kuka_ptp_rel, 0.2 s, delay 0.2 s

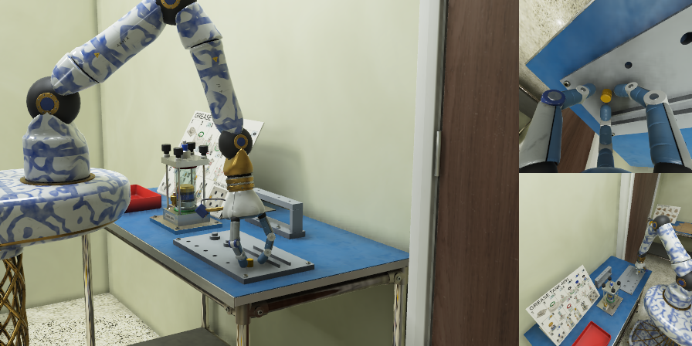R joints 29 45 -7 118 -26 11 -39, 386 -278 17, 1 -21 -98, 86 50 -10, 33, tips 0 -25 147, 20 12 145, -21 13 147. Torso joints 581. Base. Camera -327 -1491 472, 51 84 -19, 85 -52 0

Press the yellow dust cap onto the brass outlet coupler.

PTP_REL {A1 -0.06, A2 -0.07, A3 0.08, A4 -0.12, A5 0.05, A6 0.21, A7 0.02}
GRIP(20.7)
SET_thumb({thumb_x 0.0, thumb_y 2.5, thumb_z 0.0})
SET_index({index_x -1.9, index_y -1.2, index_z -0.2})
SET_middle({middle_x 2.1, middle_y -1.3, middle_z 0.1})
